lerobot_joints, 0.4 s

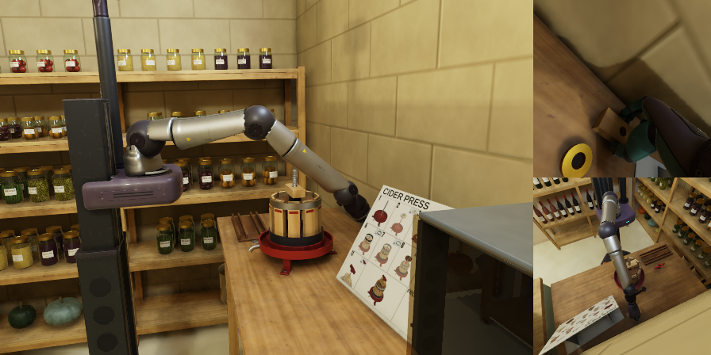R joints 22 83 22 51 -59 15 23, 768 -147 19, 0 -17 -99, 100 2 0, 36, tips 15 21 124, 24 71 126, 6 72 125, -10 40 63, -21 39 57. Torso joints 814. Base. Camera 199 -1204 515, 19 96 -20, 98 -20 -3
{"j1.pos": 22.0, "j2.pos": 83.1, "j3.pos": 22.1, "j4.pos": 51.0, "j5.pos": -59.4, "j6.pos": 14.5, "j7.pos": 22.8, "grip.pos": 37, "thumb_x.pos": 14.9, "thumb_y.pos": 21.0, "thumb_z.pos": 124.4, "index_x.pos": 23.8, "index_y.pos": 71.4, "index_z.pos": 125.5, "middle_x.pos": 6.1, "middle_y.pos": 71.8, "middle_z.pos": 125.3, "ring_x.pos": -9.8, "ring_y.pos": 40.5, "ring_z.pos": 63.1, "little_x.pos": -21.3, "little_y.pos": 39.2, "little_z.pos": 57.4, "t1.pos": 813.8, "forward.pos": 0.0, "left.pos": 0.0, "turn_left.pos": 0.0}

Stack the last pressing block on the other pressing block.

{"j1.pos": 23.1, "j2.pos": 70.4, "j3.pos": 20.8, "j4.pos": 63.9, "j5.pos": -59.2, "j6.pos": 14.7, "j7.pos": 26.6, "grip.pos": 21, "thumb_x.pos": 15.8, "thumb_y.pos": 34.4, "thumb_z.pos": 121.7, "index_x.pos": 22.7, "index_y.pos": 63.4, "index_z.pos": 123.6, "middle_x.pos": 6.1, "middle_y.pos": 64.8, "middle_z.pos": 123.3, "ring_x.pos": -9.8, "ring_y.pos": 40.5, "ring_z.pos": 59.7, "little_x.pos": -20.5, "little_y.pos": 39.7, "little_z.pos": 54.7, "t1.pos": 813.8, "forward.pos": 0.0, "left.pos": 0.0, "turn_left.pos": 0.0}
